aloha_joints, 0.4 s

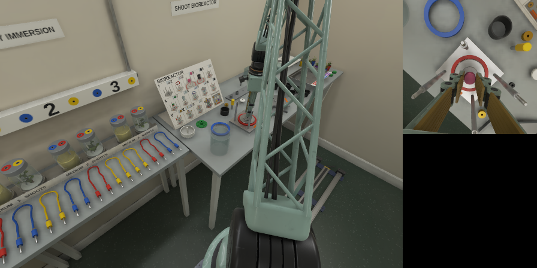R joints 53 43 101 0 36 88, 503 -636 84, 0 0 -100, 63 -78 0, 29. Torso joints 155. Base. Camera 41 155 738, 54 -48 -69, -67 -74 0
[0.931, 0.754, 1.755, 0.000, 0.632, 1.529, 0.16, 0.155, 0.000, 0.000, 0.000]

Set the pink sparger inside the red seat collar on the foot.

[0.931, 0.764, 1.757, 0.001, 0.619, 1.529, 0.14, 0.154, 0.000, 0.000, 0.000]
